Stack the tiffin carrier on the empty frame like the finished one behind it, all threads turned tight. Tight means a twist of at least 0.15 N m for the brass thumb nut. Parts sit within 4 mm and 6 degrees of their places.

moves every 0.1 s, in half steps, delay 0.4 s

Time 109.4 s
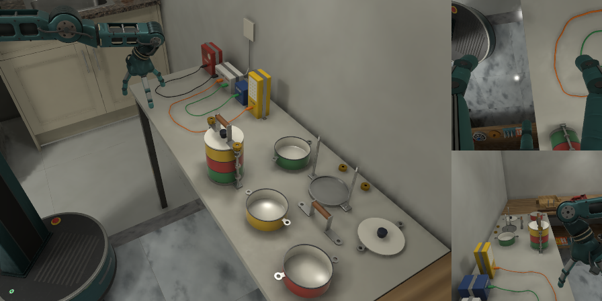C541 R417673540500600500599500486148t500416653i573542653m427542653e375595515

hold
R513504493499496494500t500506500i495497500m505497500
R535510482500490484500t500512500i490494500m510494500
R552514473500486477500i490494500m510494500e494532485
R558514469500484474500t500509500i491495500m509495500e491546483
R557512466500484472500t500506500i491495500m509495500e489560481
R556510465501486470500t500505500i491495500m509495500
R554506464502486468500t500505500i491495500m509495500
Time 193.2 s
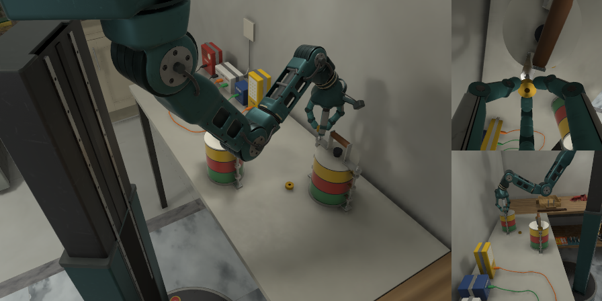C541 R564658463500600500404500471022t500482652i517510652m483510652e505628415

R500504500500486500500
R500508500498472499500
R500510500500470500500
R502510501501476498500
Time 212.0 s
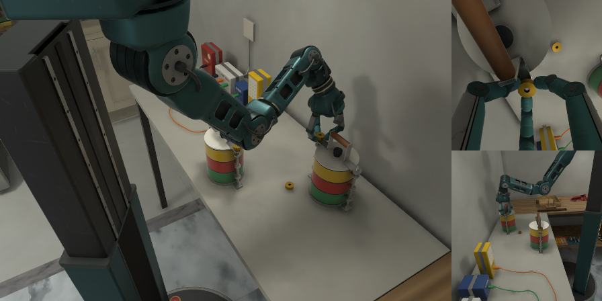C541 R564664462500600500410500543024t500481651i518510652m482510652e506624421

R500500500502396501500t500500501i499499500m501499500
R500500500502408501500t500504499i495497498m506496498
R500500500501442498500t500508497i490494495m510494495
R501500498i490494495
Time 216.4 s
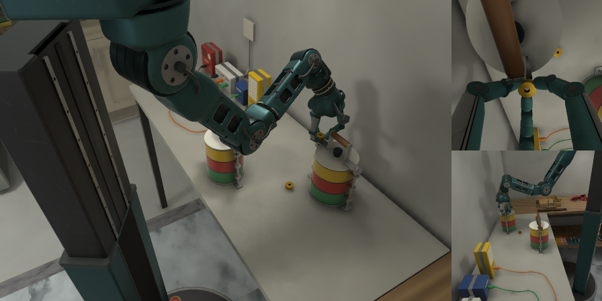C541 R564664463500600501404499529023t500480651i517510652m483510652e505626419

R500500497500392500500t500501501m502499500
R501500498502390501500t500502501i501500500m503498500
R502500501503398500500t500498501m501499501
R502500501501440498500t500501499i496498499m503498499
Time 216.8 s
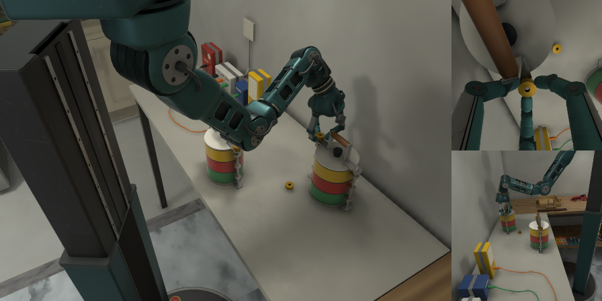C541 R564664463499600500402499522027t500479651i519511652m481511652e505624420

R501500498500494500500t500504498i492495497m507496496
R500500497500548500500t500507496i489494495m510494494
R500500500500588500500
R500500500500606500500t500502499i495497498m506497497
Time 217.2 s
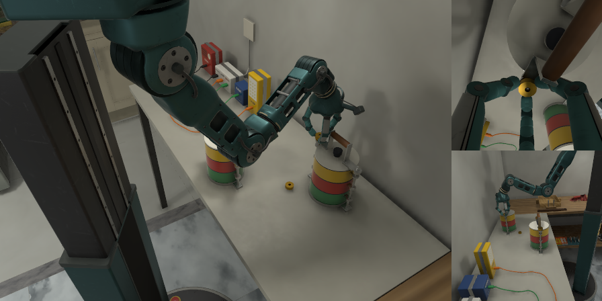C541 R564664463500600500413500451027t500478652i520511652m481511653e503629412

R502498501498610499500i496498499m504497498
R502498501498602499500t500501500i499499499m502499499
R502498501498578499500t500499500i500500499m499500500
R501498498500510500500i501500500
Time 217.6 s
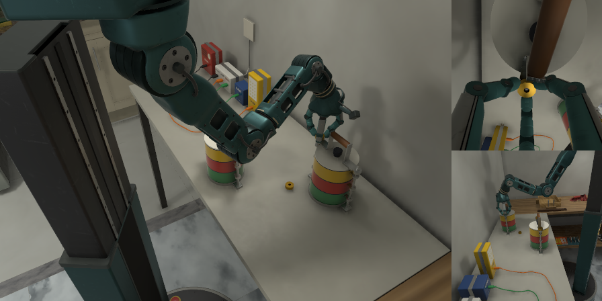C541 R564664462499600500400499499023t500480651i517510651m483510652e504627416

R500500500502442501500t500499500
R498500499502404501500
R500500497500392500500t500499502i501501501m501499501
R501500498501394498500t500498501i499500500m501500500
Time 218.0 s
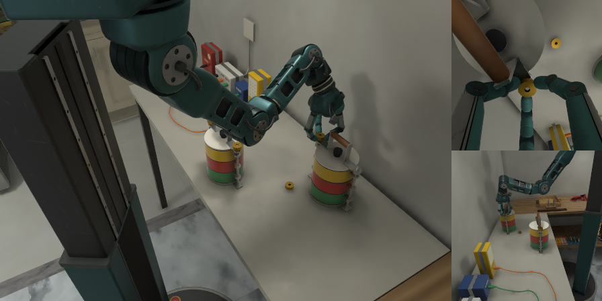C541 R564664463500600500413500549025t500480651i518511651m482510652e506622422

R502500501501408498500t500502499i495497498m504497498
R502500501501444498500t500507497i490494496m509495495
R501500498500478500500t500508497i489494495m511494495
hold
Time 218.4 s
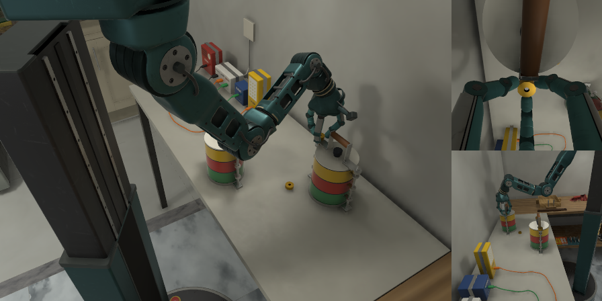C541 R564664462499600500402499483027t500478652i519511652m482511652e504628416

hold
R501500498500546500500
R501500498500592500500
R500500500500610500500
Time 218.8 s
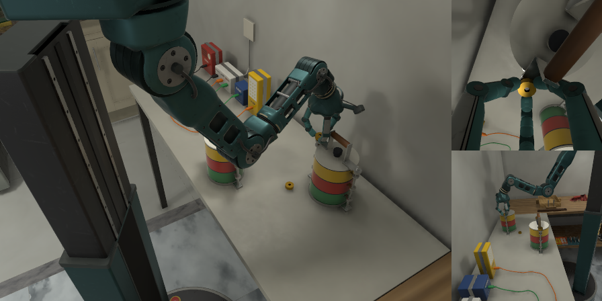C541 R564664463500600500413500450022t500481651i517510652m483510651e503630412

R500500500500608500500t500504499i493496497m507496497
R501500498500600500500t500501499i498499499m502499499
R501500498498578499500t500499500i501500500m499500500
R500500500497512500500i501501500m499501500
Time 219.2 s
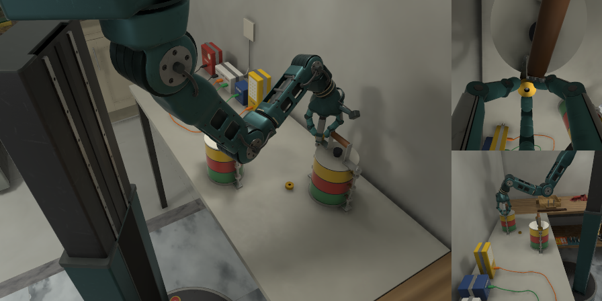C541 R564664463500600500400500490022t500481651i517510651m483510652e503629414

R500500500499440502500t500498500
R500500500502402501500
R501498498503392500500t500497501i501501500m501499500
R501500498501390498500t500500501i498499500
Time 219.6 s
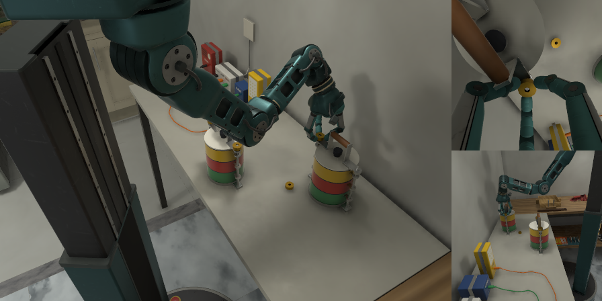C541 R564664462500600500413500550025t500480651i518511652m482511652e506623422

R501500498501398498500t500503500i494497498m506497498
R502500501501440498500t500508497i490494495m510494495
R502500501500494500500i490494495m510494495
R501500498500550500500t500506497i490494495m510494495
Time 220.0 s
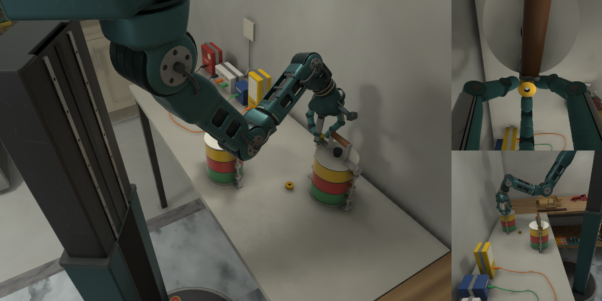C541 R564664463499600500402499482027t500478652i519511652m481511652e504628416

R500500500500588500500t500505498
R502500501500606500500
R502500501500608500500t500504499i493496497m508496497
R502500501500602500500t500501499i497499499m503499499
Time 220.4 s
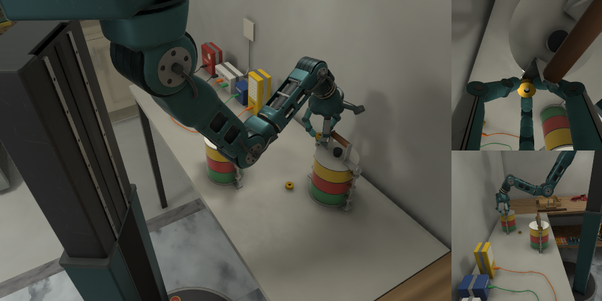C541 R564664462500600500407500462022t500481651i517510651m483510652e503629413

R502500501498580499500t500499500i501500500m499500500
R502500501497512500500t500499500m499501500
R502500501499442502500t500499500
R498500499500402500500
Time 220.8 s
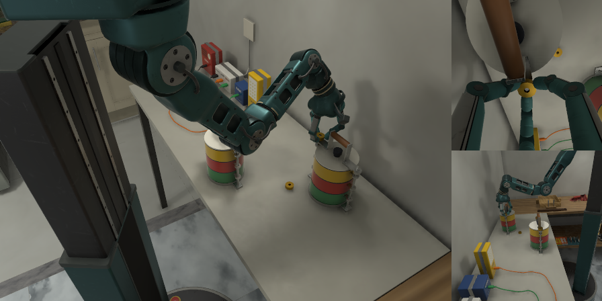C541 R564664462500600501404499528022t500481651i517510651m483510652e505626419

R500500497500392500500t500497502i501501501m501499501
R500500497500390500500t500499501i498499500m502499500
R501500498502398501500t500503499i494497498m506496497
R502500501503440500500t500508497i490494495m510494495
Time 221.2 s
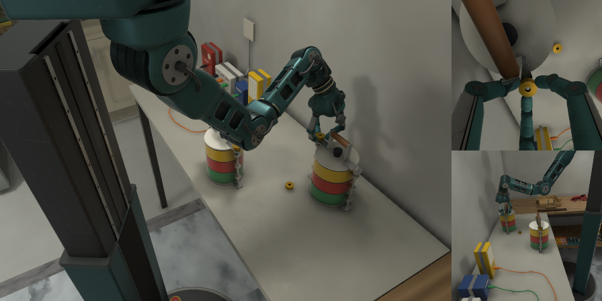C541 R564664463499600500403499523026t500479651i519511652m482510652e505624421

R501502498501492498500t500507497m510494495
R501500498500548500500
R500500500500590503500
R500500500500608500500
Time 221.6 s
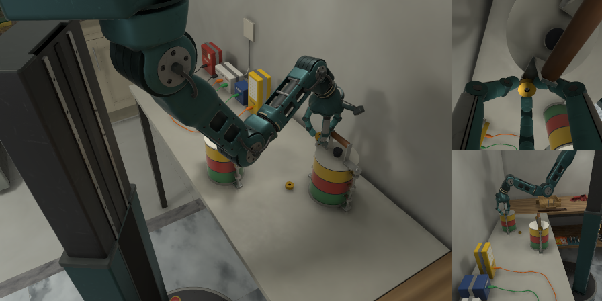C541 R564664463500600500414500449023t500480651i517510651m483510652e504630412

R500500500498608499500t500503499i494497498m507496497
R500500500500600500500t500501500i498499499m502499499
R500500500500580500500t500499500i501500500m499500500
R502500501500512500500t500499500m499501500
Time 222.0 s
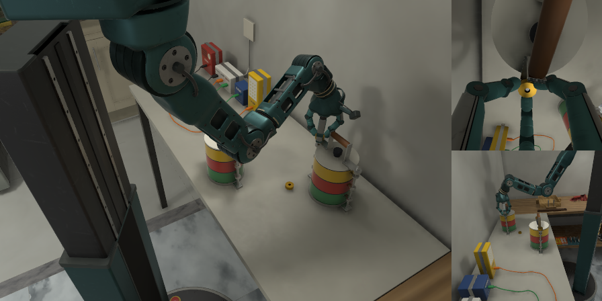C541 R564664462499600500400499490022t500481651i517510651m483510652e503629414

R500500503500440500500t500499500i501500500
R498500499500402500500t500499500
R500500497500392500500t500500501i502501501m501499501
R501500498500390500500t500499501i499500500m501499500
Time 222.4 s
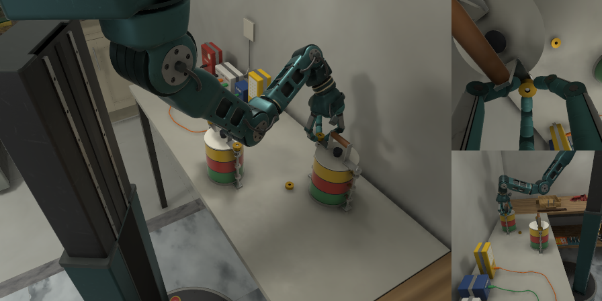C541 R564664462500600500414500551025t500480651i518511651m482510652e507623422

R503500500501398498500t500503499i495497498m505497498
R503500500501442498500t500507497i490494496m510494495
R501500498500494500500t500508497i490494496m511494495
R500500497500548500500
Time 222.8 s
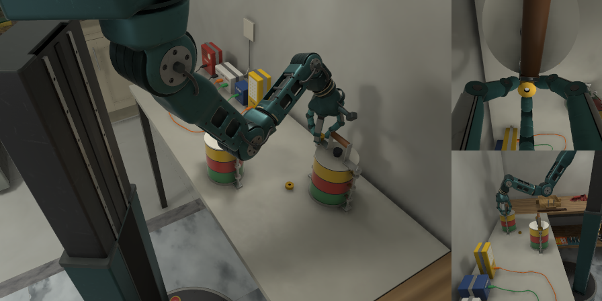C541 R564664462499600500404499473027t500479652i520511652m482510653e503629414

R500500497500588500500t500502499i495497498m507496497
R500500500500608500500
R500500500500610500500m506497497
R500500500500600500500t500501500i498499499m502499499
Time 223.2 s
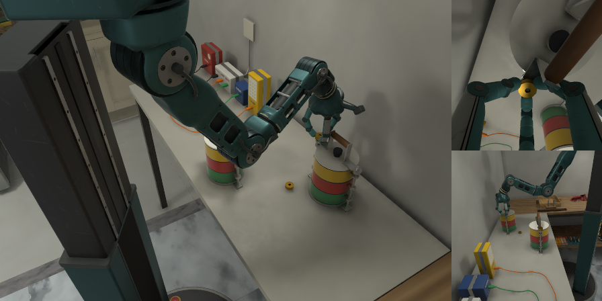C541 R564664463500600500411500455022t500482651i517510651m483510652e503630412

R500498500498580499500t500500501i501500500m499500500
R500498500498510499500t500499500
R499500502500440500500t500498500i501501500m499501500
R498500499500402503500
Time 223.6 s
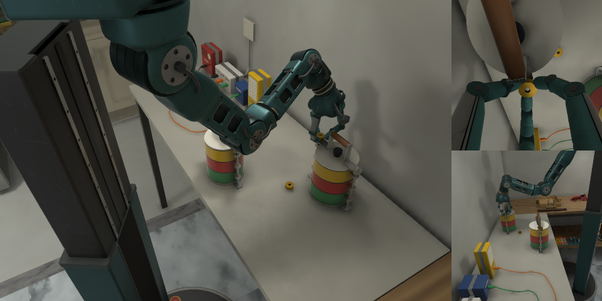C541 R564664462500600501407499537023t500481651i518510651m483510652e506624421

R500498497500394500500t500501501i501501501m502499500
R501500498501396498500t500501500i498499499m503499499
R502502501501406498500t500504498i494496497m507496497
R502500501500442500500t500507496i490494495m510494495
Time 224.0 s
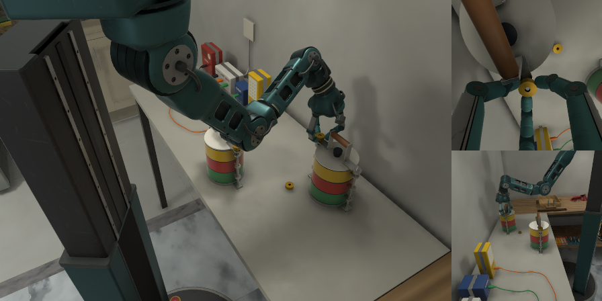C541 R564665463500600500403500522026t500479652i519511652m482511652e505625420

Rt500506497m510494495
hold
R501498498503500500500t500502500i495497498m506497497
hold
